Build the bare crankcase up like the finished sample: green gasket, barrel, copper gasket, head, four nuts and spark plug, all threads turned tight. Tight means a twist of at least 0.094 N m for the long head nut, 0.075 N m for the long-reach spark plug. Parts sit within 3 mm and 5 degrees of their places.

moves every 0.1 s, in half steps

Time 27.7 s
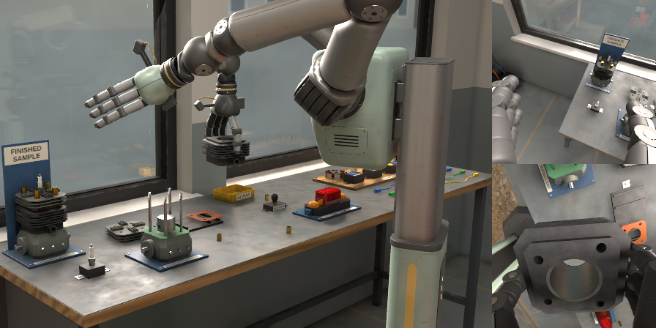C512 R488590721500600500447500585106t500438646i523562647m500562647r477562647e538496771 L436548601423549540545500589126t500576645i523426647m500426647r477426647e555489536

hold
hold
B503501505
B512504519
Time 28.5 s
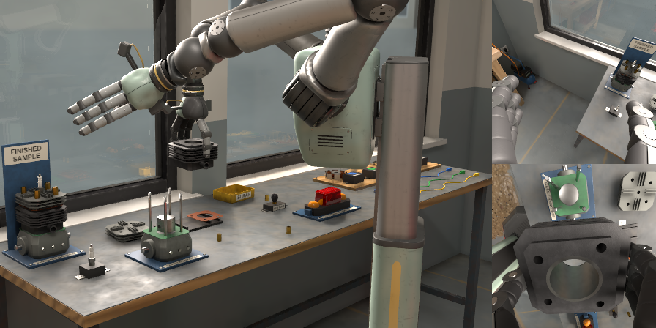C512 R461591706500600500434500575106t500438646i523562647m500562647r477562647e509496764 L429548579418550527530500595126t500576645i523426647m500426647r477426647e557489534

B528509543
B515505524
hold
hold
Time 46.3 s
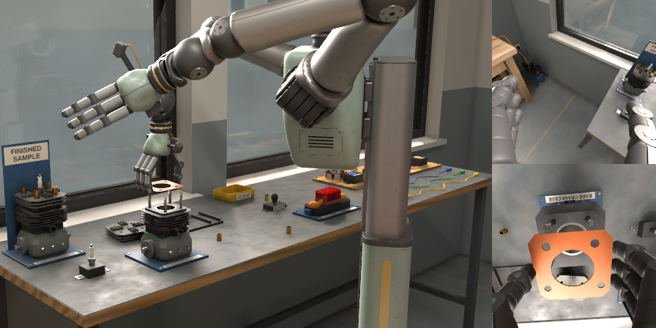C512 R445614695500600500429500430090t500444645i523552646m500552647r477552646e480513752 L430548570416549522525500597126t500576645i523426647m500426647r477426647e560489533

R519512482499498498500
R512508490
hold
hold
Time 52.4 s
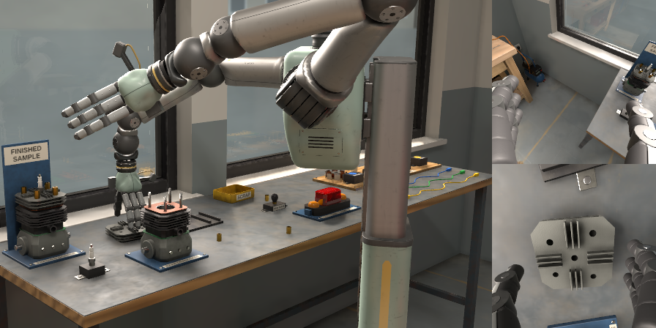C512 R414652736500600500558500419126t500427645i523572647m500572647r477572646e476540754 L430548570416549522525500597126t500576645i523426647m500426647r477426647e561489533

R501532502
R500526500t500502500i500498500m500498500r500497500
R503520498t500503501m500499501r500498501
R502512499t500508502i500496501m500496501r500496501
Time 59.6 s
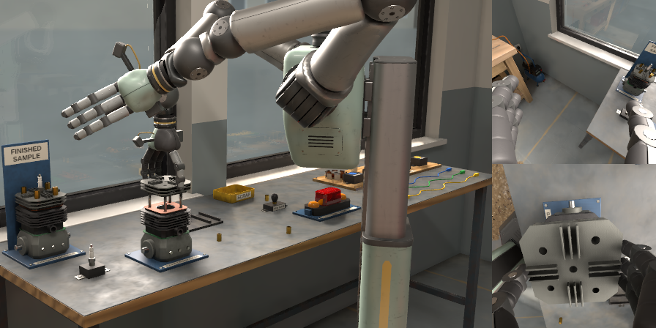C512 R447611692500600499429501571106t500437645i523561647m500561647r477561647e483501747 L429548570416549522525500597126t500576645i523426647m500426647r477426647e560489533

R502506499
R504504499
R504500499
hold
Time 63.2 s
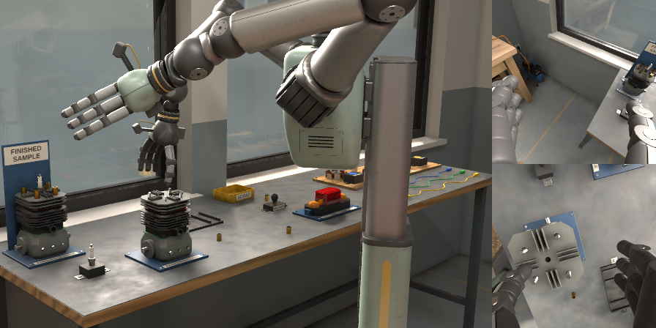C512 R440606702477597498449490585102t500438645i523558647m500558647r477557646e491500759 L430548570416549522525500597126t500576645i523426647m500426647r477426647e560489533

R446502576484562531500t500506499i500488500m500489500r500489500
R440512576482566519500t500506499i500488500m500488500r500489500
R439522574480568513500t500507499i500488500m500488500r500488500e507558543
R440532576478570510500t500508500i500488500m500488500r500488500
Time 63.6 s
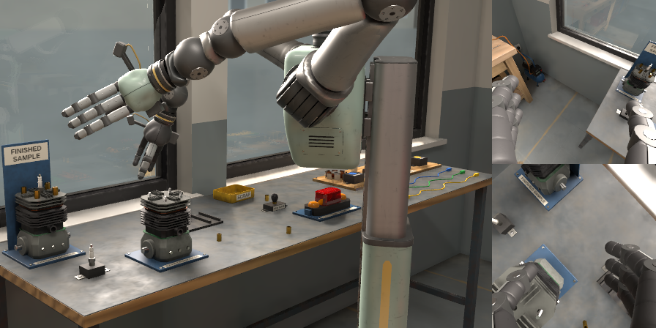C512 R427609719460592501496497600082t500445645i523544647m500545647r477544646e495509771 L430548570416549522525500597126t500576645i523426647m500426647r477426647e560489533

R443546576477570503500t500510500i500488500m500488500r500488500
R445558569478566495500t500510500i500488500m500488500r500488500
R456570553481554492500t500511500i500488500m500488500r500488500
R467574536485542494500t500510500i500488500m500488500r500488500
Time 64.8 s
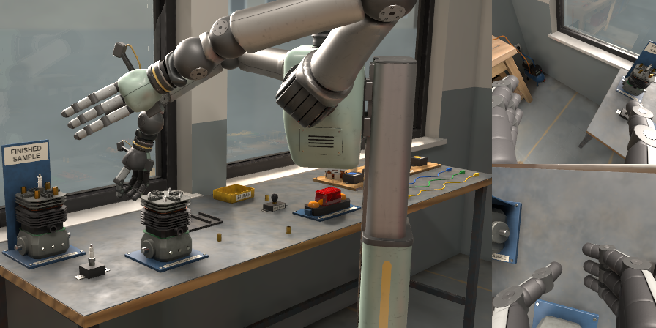C512 R413632737466594505553515583026t500476644i523519646m500519646r477519646e490528773 L430548570416549522525500597126t500576645i523426647m500426647r477426647e560489533

R502496496t500505499i500498499m500498499r500498499
Rt500513496i500494498m500494498r500494498
Rt500501500i500501500m500501500r500501500
Rr500503501
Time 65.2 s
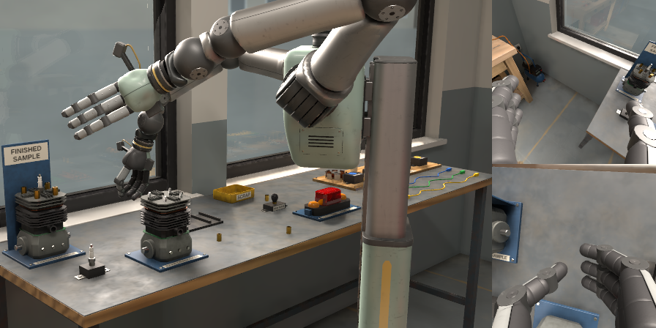C512 R413632737466594505553515583017t500482643i523517646m500517646r477517645e490528772 L430548570416549522525500597126t500576645i523426647m500426647r477426647e560489533

hold
hold
Rt500499501 B500499497
B498495488
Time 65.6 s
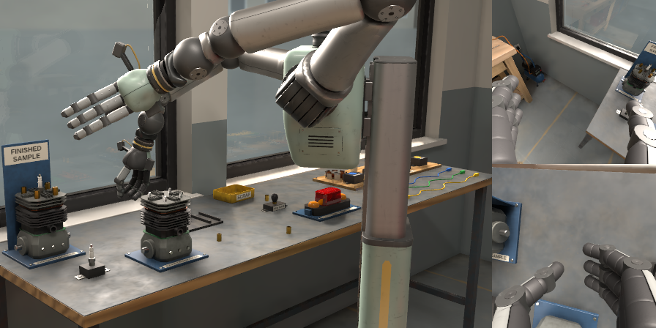C512 R413632738467594505554515583024t500478645i523520646m500520646r477520646e490528773 L429548571416549522525500597126t500576645i523426647m500426647r477426647e560489533

B496488475
B493482462
B491477451
B489473442
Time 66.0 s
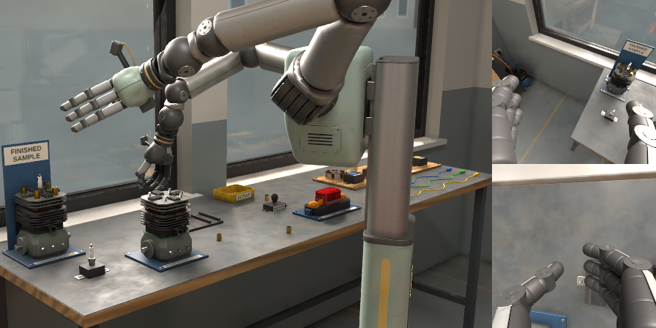C512 R429632763467594509564514576024t500478645i523520646m500520646r477520646e507527786 L424548595419549533537500593126t500576645i523426647m500426647r477426647e551489540

B488468433
B487466429
B486465424
B485466425
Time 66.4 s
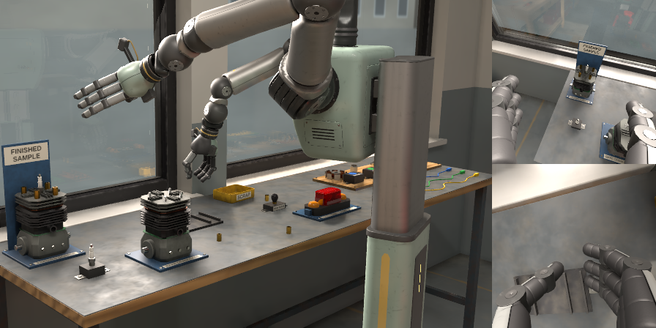C512 R465632803470594516579515560024t500478645i523520646m500520646r477520646e545528808 L423548641428550549557500582126t500576645i523426647m500426647r477426647e535489558

B486467428
B487468430
B488471438
B490475445
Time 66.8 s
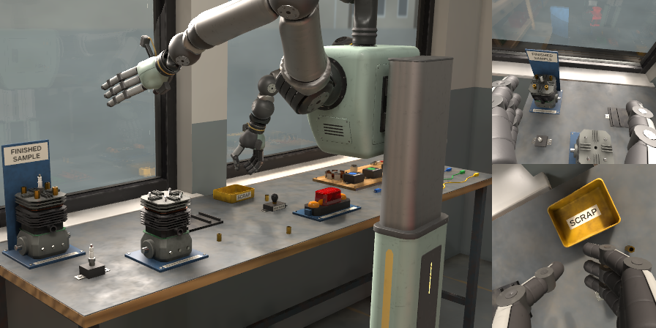C512 R505632832474594522589515543024t500478645i523520646m500520646r477520646e585528820 L432548681440549563572500569126t500576645i523426647m500426647r477426647e524489578

B492480456
B495486469
B497491481
hold
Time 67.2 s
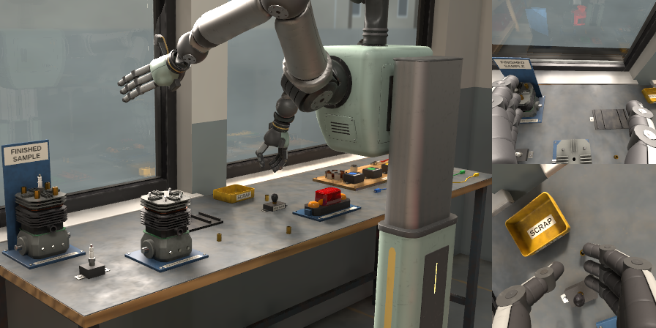C512 R524632841476594524592515535024t500478645i523520646m500520646r477520646e606528823 L438547697445549567577500563126t500576645i523426647m500426647r477426647e520489589

hold
hold
hold
hold
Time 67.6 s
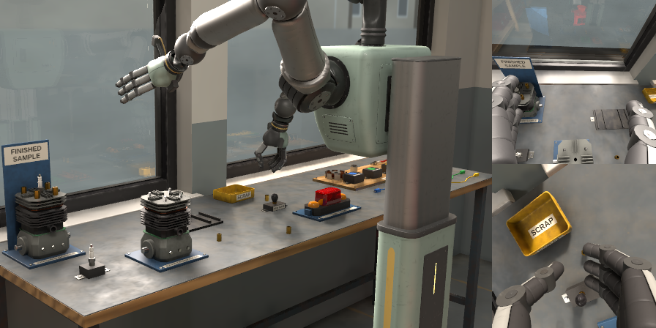C512 R522632840476594524592515535024t500478645i523520646m500520646r477520646e606528823 L437548696445549567577499563126t500576645i523426647m500426647r477426647e520489589

hold
hold
hold
hold
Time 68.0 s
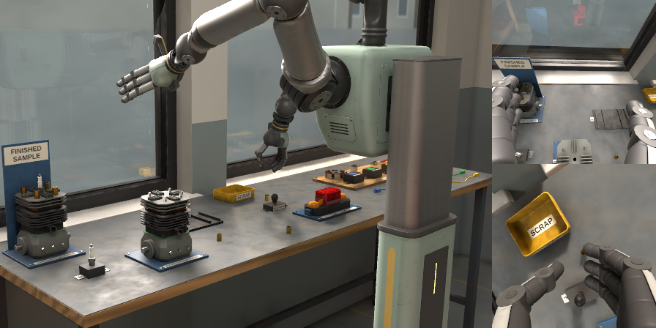C512 R523632840476594524592515535024t500478645i523520646m500520646r477520646e606528823 L437548696445549567577500563126t500576645i523426647m500426647r477426647e520489589

R500514500496500495500
R500532503491500492500
R501552507482500481500
R500566510473498473500
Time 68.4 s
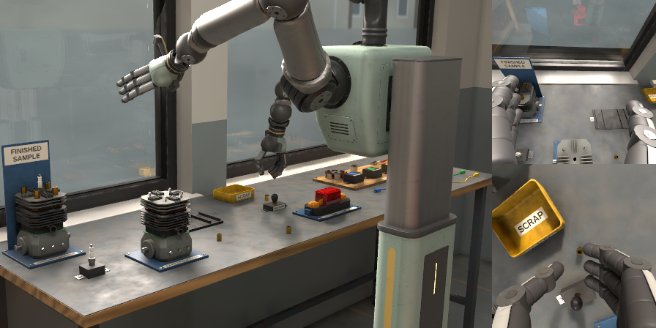C512 R523640841486598514593508534024t500478645i523520646m500520646r477520646e600531822 L437548696445549567577500563126t500576645i523426647m500426647r477426647e520489589

R496570508472498471500
R497564505476500476500
R498548501486500486500
R502528499
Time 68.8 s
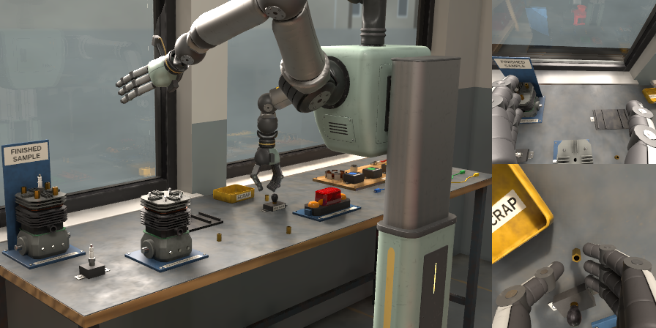C512 R522653842501600499594500535024t500478645i523520646m500520646r477520646e582542815 L437548696445550567577500563126t500576645i523426647m500426647r477426647e520489589

R506512501
hold
hold
hold
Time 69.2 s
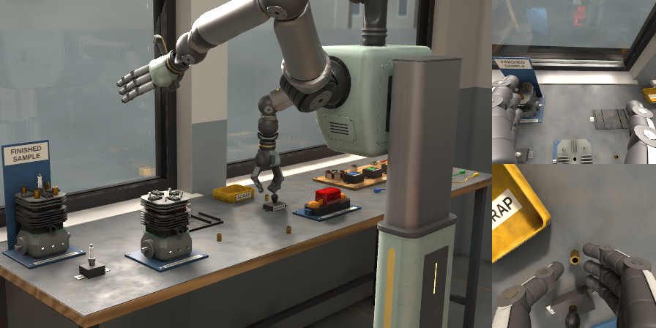C512 R522654842500600500594500535024t500478645i523520646m500520646r477520646e581543815 L437548696445549567577500563126t500576645i523426647m500426647r477426647e520489589

hold
hold
R506498501
hold
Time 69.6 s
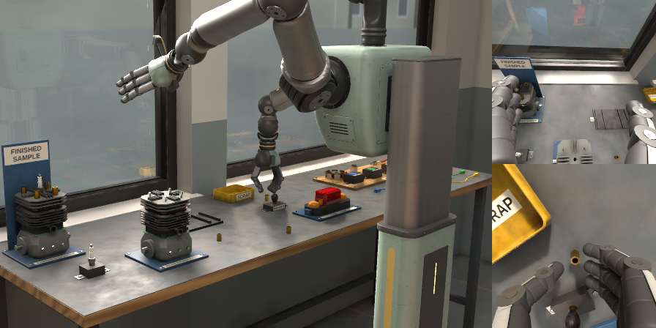C512 R523654842500600500594500535024t500478645i523520646m500520646r477520646e581543815 L437548696445549567577500563126t500576645i523426647m500426647r477426647e520489589

hold
R503500500
hold
hold
R504514499t500501499
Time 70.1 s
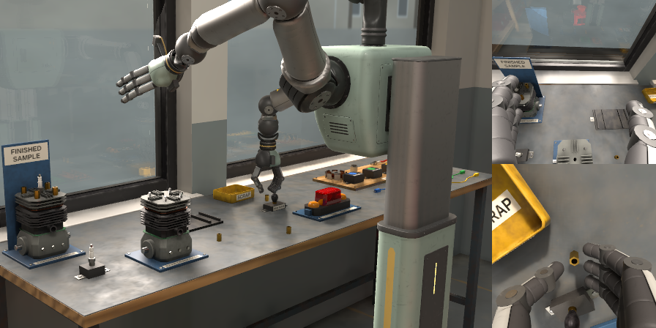C512 R523654842500600500594500535024t500478645i523520646m500520646r477520646e582544815 L437548696445549567577500563126t500576645i523426647m500426647r477426647e520489589

R506528498500502500500t500504499i500499500m500499500r500499500e496534495
R504528499t500502500
R504518502t500501500
Rt500502500i500499500m500499500r500499500
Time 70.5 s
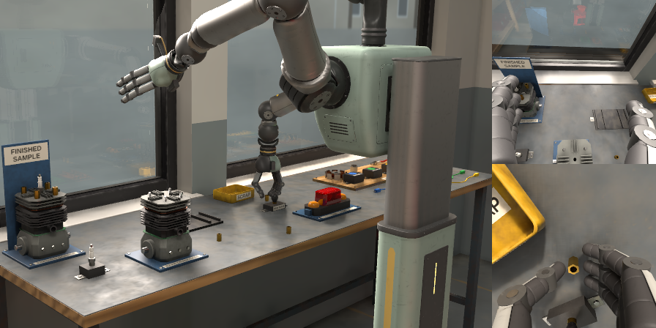C512 R523660842500600500594500534021t500480645i523519646m500519646r477519646e581549814 L437548696445549567577500563126t500576645i523426647m500426647r477426647e520489589

Rt500501500i500501500m500501500r500500501
R503498498i500499500m500499500r500499500
Rt500504500i500496500m500496500r500495500
hold
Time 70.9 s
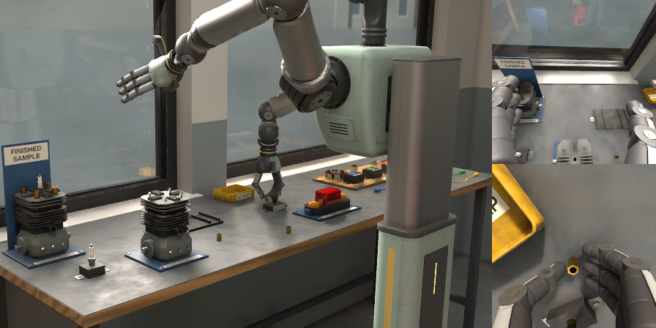C512 R523660842500600500594500534019t500482645i523518646m500518646r477518647e581549814 L437548696445549567577500563126t500576645i523426647m500426647r477426647e520489589

Ri500496500m500496500r500495500
Rt500504500i500496500m500496500r500495500
Ri500496500m500496500
Rt500501500i500499500m500499500r500499500
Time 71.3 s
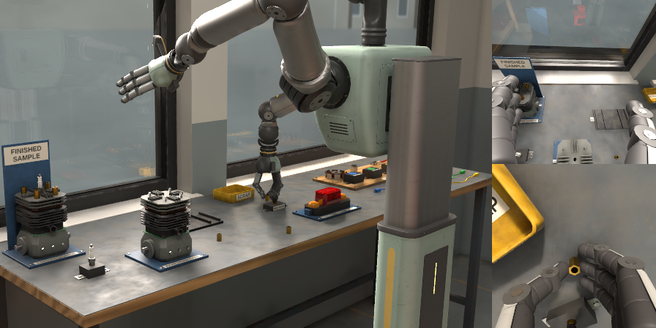C512 R523660842500600500594500534011t500485645i523513646m500514647r477512647e581549814 L437548696445549567577500563126t500576645i523426647m500426647r477426647e520489589

Rt500502499r500500499
Rt500503499i500499500m500498499r500499499
hold
hold
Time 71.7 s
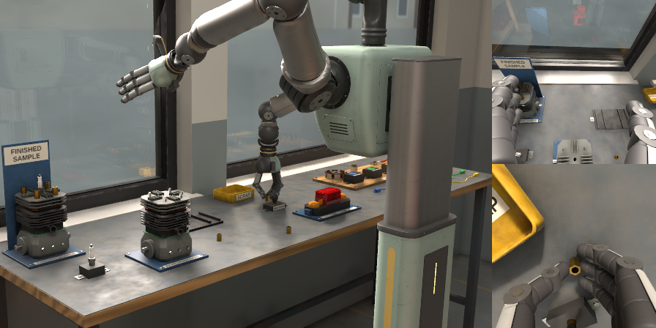C512 R523660842500600500594500534010t500486644i523512646m500514647r477511646e581549814 L437548696445549567577500563126t500576645i523426647m500426647r477426647e520489589

R503480500
R503458498502498503500
R502434493513492513500m500497499
R499420483522482521500
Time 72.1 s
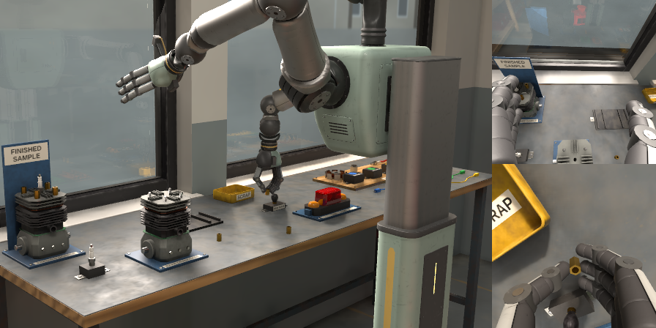C512 R523652842497600504593502536010t500487644i523512646m500515647r477511646e587543818 L437548696445549567577500563126t500576645i523426647m500426647r477426647e520489589

R494412474531474529500e591446534
R487416464536468533500
R480414452534460524500
R470410440526452510500
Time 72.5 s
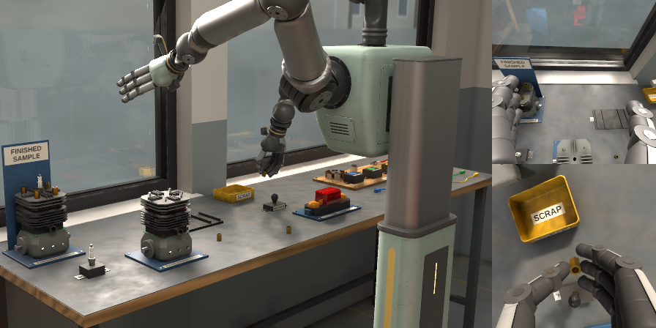C512 R520634835473593524581508558010t500487644i523512646m500515647r477511646e604531823 L438548696445549567577500563126t500576645i523426647m500426647r477426647e520489589

R462410430520448499500
R460416427515448493500
R456416425506448485500
R456418425494450474500
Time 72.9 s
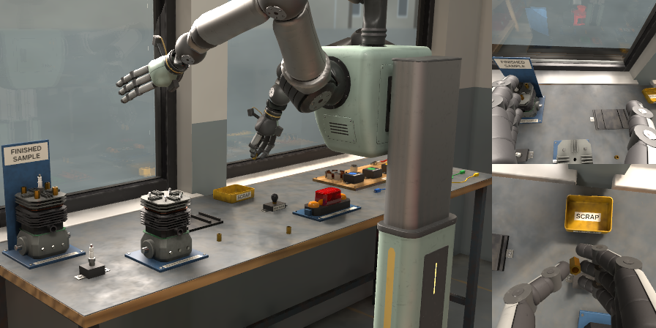C512 R510615820467592522552498586010t500487644i523512646m500514647r477511646e600519820 L437548696445549567577500563126t500576645i523426647m500426647r477426647e520489589

R459424433489460468500
R460426437488468469500
R471444451491480479500
R482460468495492491500e465472469
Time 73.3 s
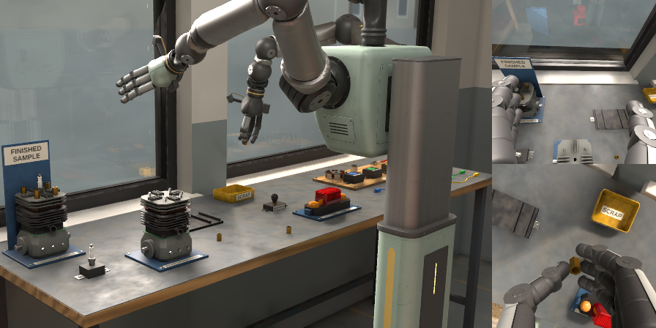C512 R501600806483598509529496596010t500487644i523512646m500515647r477511646e585509810 L437548696445549567577500563126t500576645i523426647m500426647r477426647e520489589

R496478485498500497500
R502488496
hold
hold
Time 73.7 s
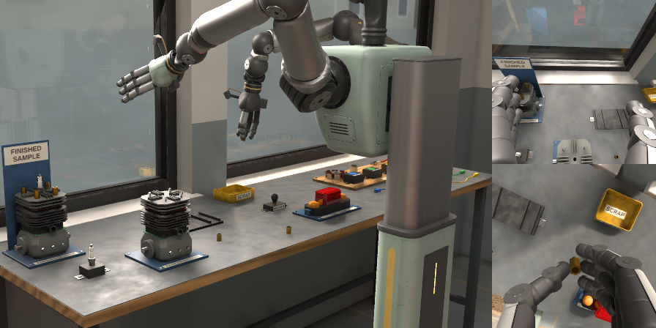C512 R501597804484598508529497596010t500487644i523512646m500515647r477511646e583506808 L437548696445549567577500563126t500576645i523426647m500426647r477426647e520489589

hold
hold
B499502502
B497509511
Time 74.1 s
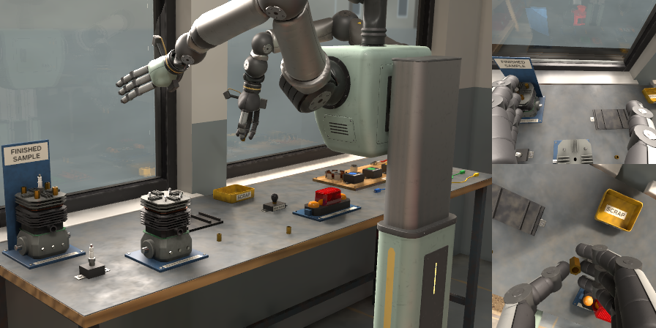C512 R500597804484598508529497596010t500487644i523512646m500515647r477511646e583506808 L437548695445549567577500563126t500576645i523426647m500426647r477426647e520489588

B492520525
B485533541
B480543553
B477551562
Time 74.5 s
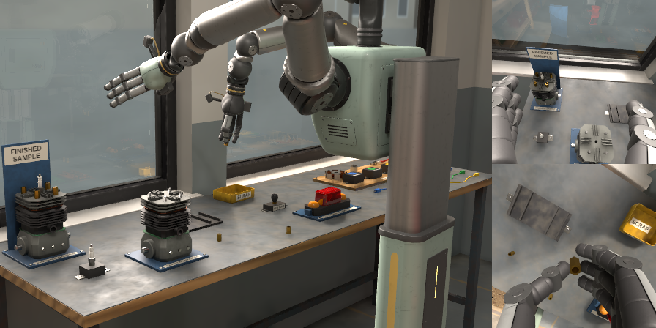C512 R483598781483598506518497598010t500487644i523512646m500515647r477511646e565506793 L432548667438550561570500572126t500576645i523426647m500426647r477426647e527489568

B474555568
B474555569
B476551564
B478546559
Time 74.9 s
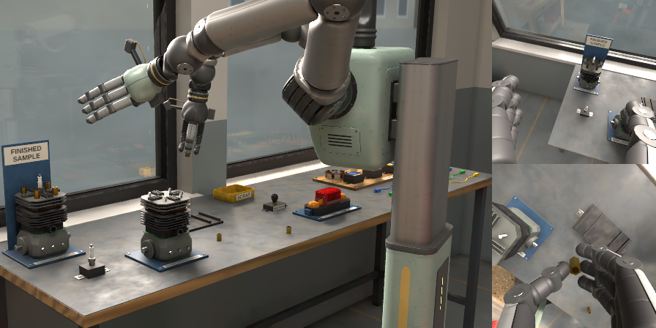C512 R457598732483599503498497600010t500487644i523512646m500515647r477511646e535506760 L431548609427550547554500584126t500576645i523426647m500426647r477426647e545489532

B482538548
B487528536
B494514518
hold
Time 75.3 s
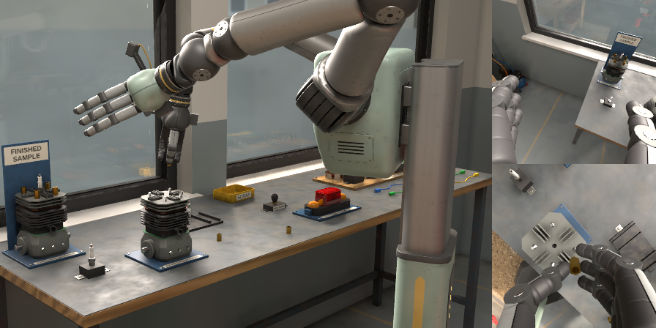C512 R449596701482598502486496599010t500487644i523512646m500514647r477511646e523506740 L436548576422549539544499590126t500576645i523426647m500426647r477426647e558489515

hold
hold
hold
hold
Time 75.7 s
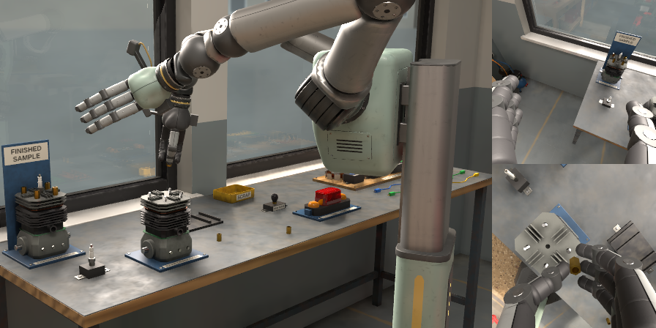C512 R449597705482598500487497599010t500487644i523512646m500515647r477511646e523506741 L436547581422549539545500590126t500576645i523426647m500426647r477426647e558490515

hold
hold
hold
R502502503
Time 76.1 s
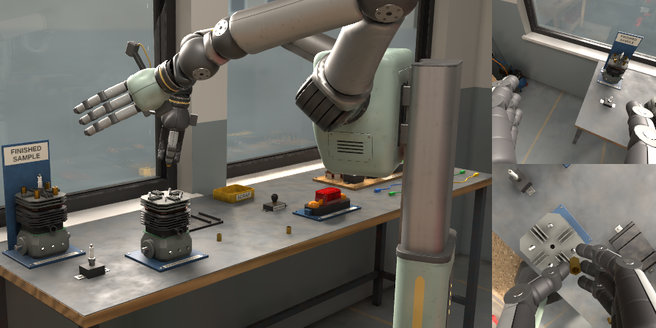C512 R449597703483598501487497599010t500487644i523512646m500515647r477511646e523506740 L436547579422549539544500590126t500576645i523426647m500426647r477426647e558490515

hold
R502506493500498497500
R502520493501492492500
R501538494502484483500
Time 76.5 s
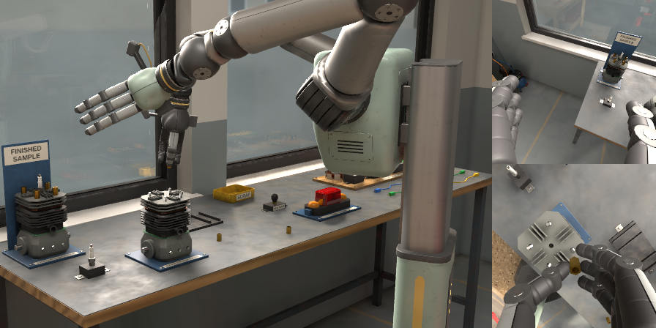C512 R449599704485599500484497599010t500487644i523512646m500515647r477511646e522507739 L436547579422549539544500590126t500576645i523426647m500426647r477426647e558490515

R499548496501478476500
R500548497501482479500
R502540496500490487500
R505524496
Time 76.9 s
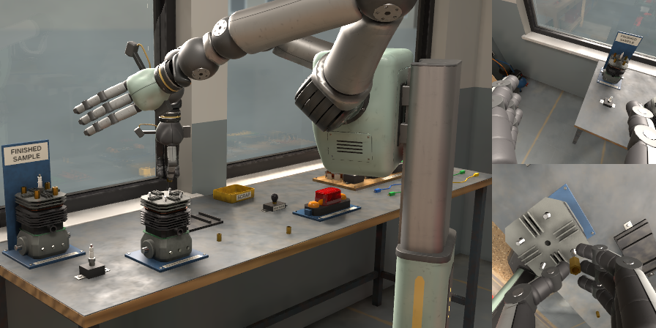C512 R449609703499600500472500596010t500487644i523512646m500514647r477511646e515512732 L436548579422549539544500590126t500576645i523426647m500426647r477426647e558490515

R503510498500498500500
R503500498
hold
hold
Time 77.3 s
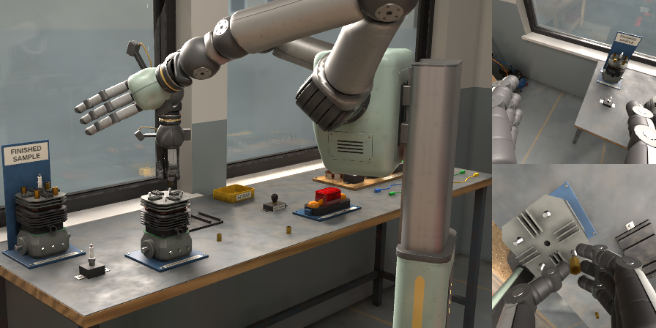C512 R450610703500600500471500596010t500487644i523512646m500515647r477511646e515512732 L436547579422549539544500590126t500576645i523426647m500426647r477426647e558490515

hold
hold
R503500495
R502500493
